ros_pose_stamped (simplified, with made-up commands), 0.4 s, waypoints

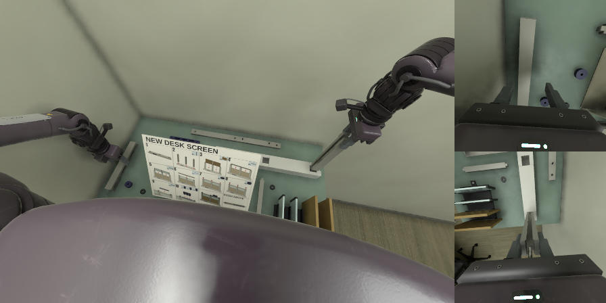R 495 -311 277, -1 -1 -100, 100 -1 -1, 30. L 352 551 70, 0 0 -100, -1 -100 0, 64. Base. Camera 120 13 770, 47 9 -88, 19 -98 0
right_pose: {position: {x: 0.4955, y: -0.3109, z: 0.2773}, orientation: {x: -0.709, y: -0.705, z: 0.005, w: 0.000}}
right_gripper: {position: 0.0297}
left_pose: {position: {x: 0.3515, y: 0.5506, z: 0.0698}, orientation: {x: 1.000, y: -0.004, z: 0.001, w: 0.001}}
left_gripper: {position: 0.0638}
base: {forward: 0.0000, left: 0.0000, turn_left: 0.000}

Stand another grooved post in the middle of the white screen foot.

right_pose: {position: {x: 0.4953, y: -0.3113, z: 0.2699}, orientation: {x: -0.709, y: -0.705, z: 0.002, w: -0.002}}
right_gripper: {position: 0.0000}
left_pose: {position: {x: 0.3532, y: 0.5517, z: 0.0596}, orientation: {x: 1.000, y: -0.005, z: 0.001, w: 0.001}}
